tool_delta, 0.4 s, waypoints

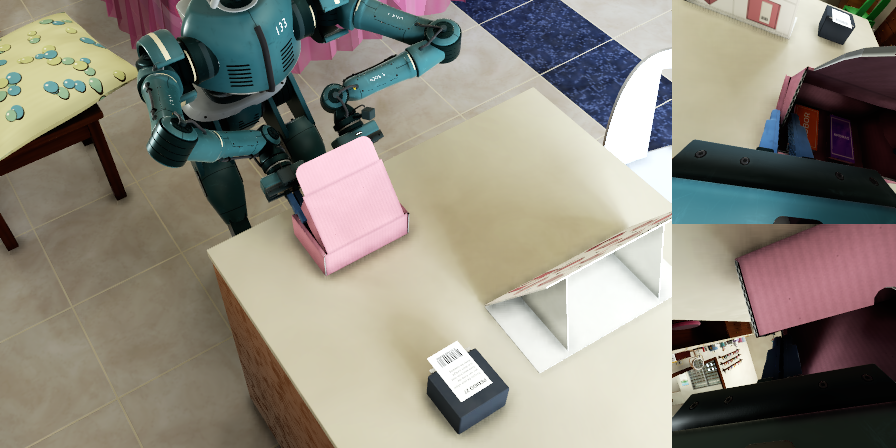R -138 1440 1174, 46 36 -81, 88 -5 47, 2. L 29 1432 1283, 46 57 -68, -82 -3 -58, 13. Base. Camera 1536, -4 78 62, 100 5 0

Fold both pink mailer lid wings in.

R500500500500499500498 L488492457499473505500
